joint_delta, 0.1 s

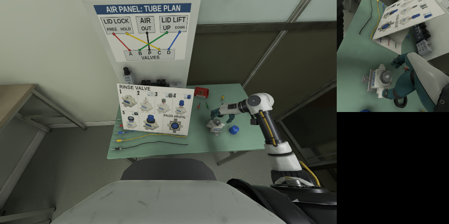R joints 7 43 108 76 -87 -53, 402 -314 951, 0 0 -100, 34 94 0, 73, tips 15 3 124, 24 91 126, 6 90 125, -10 41 61, -22 40 56. Torso joints 442. Base. Camera 62 -5 1533, 56 0 -83, 0 -100 0

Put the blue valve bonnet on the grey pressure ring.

R515556462581474417501t500500500i500499500m500500500r500501503l501499503 B500500500
